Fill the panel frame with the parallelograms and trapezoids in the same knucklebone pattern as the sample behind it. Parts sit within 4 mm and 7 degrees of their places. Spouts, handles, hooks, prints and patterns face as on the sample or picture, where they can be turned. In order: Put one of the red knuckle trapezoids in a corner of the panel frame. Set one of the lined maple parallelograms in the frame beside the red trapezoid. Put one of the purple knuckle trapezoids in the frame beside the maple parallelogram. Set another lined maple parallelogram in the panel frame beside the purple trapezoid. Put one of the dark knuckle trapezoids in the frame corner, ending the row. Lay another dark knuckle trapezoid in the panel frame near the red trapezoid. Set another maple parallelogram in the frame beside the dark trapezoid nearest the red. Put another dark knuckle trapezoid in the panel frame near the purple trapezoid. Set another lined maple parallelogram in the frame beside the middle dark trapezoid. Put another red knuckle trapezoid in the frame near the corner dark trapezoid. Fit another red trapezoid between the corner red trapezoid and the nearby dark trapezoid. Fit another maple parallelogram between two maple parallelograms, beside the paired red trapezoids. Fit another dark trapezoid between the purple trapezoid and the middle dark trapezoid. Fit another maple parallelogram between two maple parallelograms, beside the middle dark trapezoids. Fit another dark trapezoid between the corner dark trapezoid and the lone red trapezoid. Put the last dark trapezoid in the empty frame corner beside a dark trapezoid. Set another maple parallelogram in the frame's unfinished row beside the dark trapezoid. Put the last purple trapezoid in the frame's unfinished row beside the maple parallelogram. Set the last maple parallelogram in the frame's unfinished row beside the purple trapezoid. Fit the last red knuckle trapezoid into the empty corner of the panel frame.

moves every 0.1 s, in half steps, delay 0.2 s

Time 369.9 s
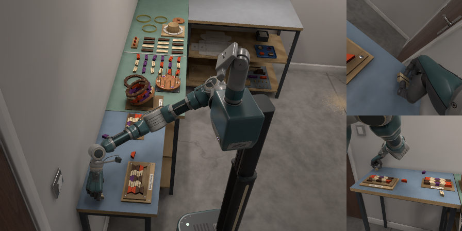C542 R433849489500600499501499400006t518531607i518561608m506544570r490540562l479540556e495787560

R570476524500560498500m500500497r500501497l500500498
R584490528500566498500
R592500531500570496500i501493497m500500497l500501498
R592498529498572496500m500501498r499501498
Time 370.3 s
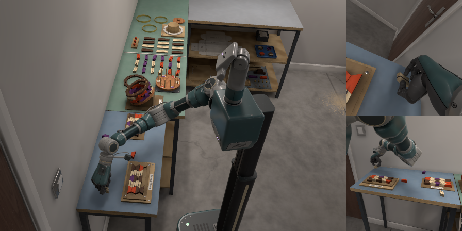C542 R441841493500600499470499405006t518531607i518560608m506544566r490541559l479541553e501794578

R590498529498572498500
R590500531498572498500
R588502531498572498500
R586506530498570496500
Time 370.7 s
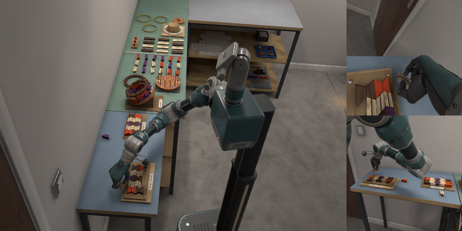C542 R460841499501600498429499430007t518531607i518561608m506545563r490542556l478542551e515804590

R578512526500568498500
R568516524500562498500
R552516516500550498500
R534512510500538498500
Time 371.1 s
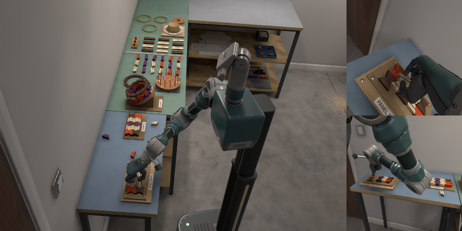C542 R474841505501600495406500466007t518531607i518561608m506545563r490542556l478542551e531814590

R518508504
R508504500502508500500
hold
hold
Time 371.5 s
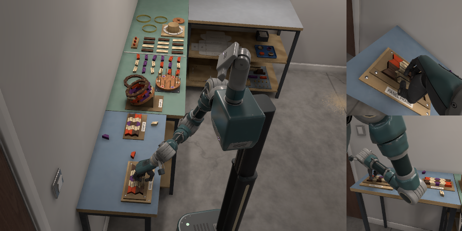C542 R483844508500600494400500498007t518531607i518561608m506545563r490542556l478542551e541818586

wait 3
R502500498
hold
hold
R502500498
R502500498496500498500
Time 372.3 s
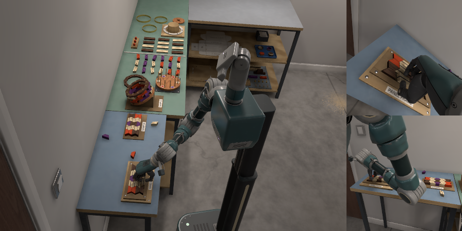C542 R484844508500600495400500499007t518531607i518561608m506545563r490542556l478542551e541818585

R500502498494502496500
R500506498
R502508496
R500508494
R498506492
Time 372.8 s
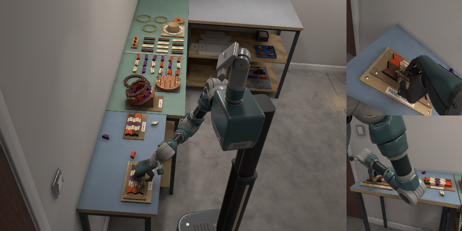C542 R483845508502600492400502500007t518531607i518561608m506545563r490542556l478542551e541818586

R496504490
R496504490
R496504492
R498506494
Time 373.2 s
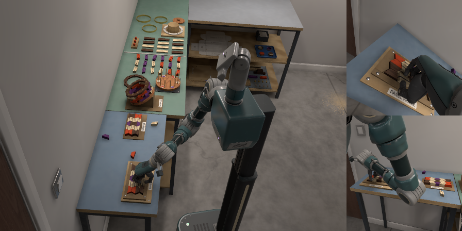C542 R483846507502600492400502500007t518531607i518561608m506545563r490542556l478542551e541819585

R502504496
R504504498
R504504498
R502502500
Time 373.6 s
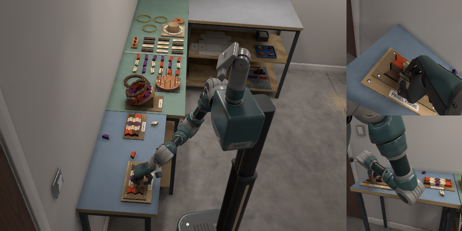C542 R482848506502600492400502500007t518531607i518561608m506545563r490542556l478542551e541819584

hold
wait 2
R502502498498500500500t500504498i501495498r500501500
Rt500501499i500498499
R502496500t500499500i500501500r500499500
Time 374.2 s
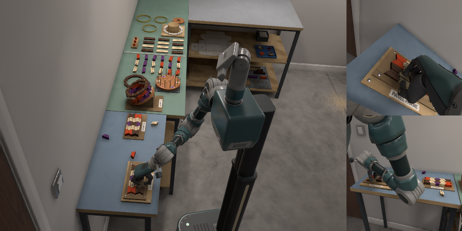C542 R482848506502600492400502500007t518531607i518561608m506545563r490542556l478542551e541819584

R502486502500498502500t500498500r500499500e490496508
R496476508500492502500t500497501i500503500
R486472520502484500500t499494501i499507500m500499504r500499502l500499502
R470480544506478500500t499493500i499509499m500500506r500499506l500499503
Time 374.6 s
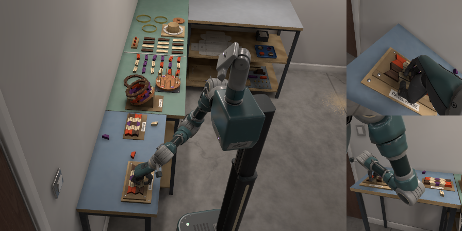C542 R482847506502600491400502500008t518530607i518561608m506545563r490541556l478542551e541819585

R458490562506472502500t499495500m500500506
R446496580506468502500t500498499m500500506l501499505
R441498588506464502500m500499505r500500502
R439498590508464504500m500499504r500500502l500499504e473434596
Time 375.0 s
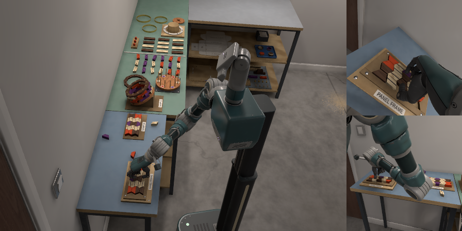C542 R476844514502600494401501486019t517523607i517570608m506544568r490540561l478541554e536814594

R439498590508464504500r500500502
R439496590508464504500r500500502
R439496592506462504500r500500502l501500501
R441498592506462506500
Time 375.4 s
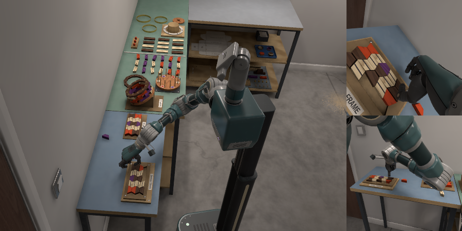C542 R464844532501600500408501461019t517523607i517571607m506543574r490540564l478539559e531802612

R441498592506462506500
R441498590506462506500
R439498590504464506500
R441502590504464506500
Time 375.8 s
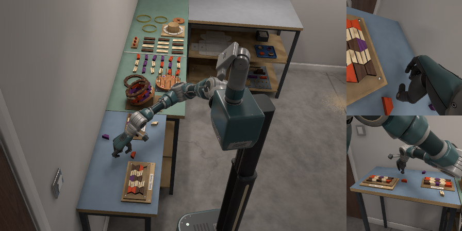C542 R451844551497600504421500439019t517523607i517571607m506543574r490540566l479539559e528789625

R441506592504462508500
R443514590504462508500
R445520588504462508500
R452524578504464508500
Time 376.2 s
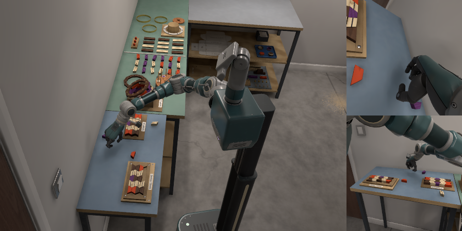C542 R440844567493600505436500423019t517523607i517571607m506543574r490540566l479539559e524780629

R458520568504466508500
R472518548502472506500
R482510530502480504500
R494504514502488502500
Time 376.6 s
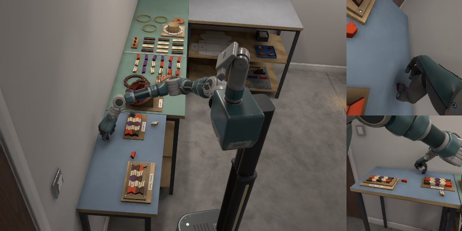C542 R427849586486599505460498408019t517523607i517571607m506543574r490540566l479539559e519782624

R500500504502496502500
hold
hold
hold
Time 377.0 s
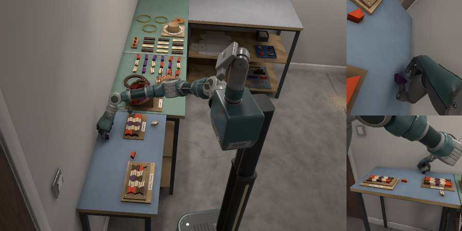C542 R424851591483599504469498405019t517523607i517571607m506543574r490540566l479539559e515782620

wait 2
R502496500
hold
R502496500
hold
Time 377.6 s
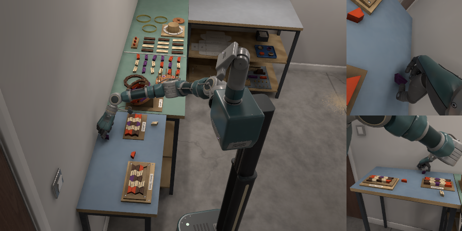C542 R424851591483598504469498405019t517523607i517571607m506543574r490540566l479539559e516782620

hold
R502508498t500505500i500495500
R502518498
R502520498
R502512498i500495500
Rt500501500
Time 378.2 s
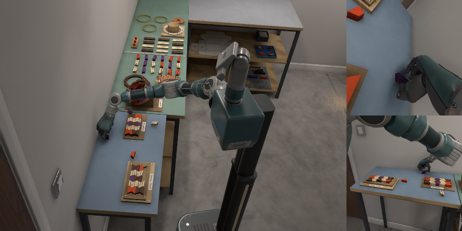C542 R424852591483598504469498405014t517526607i517567608m506543574r490540566l479539559e515783619

Rt501502500i501495500
Rt501503500i501495500
Rt500504500i500495500
Rt500502500i500497500
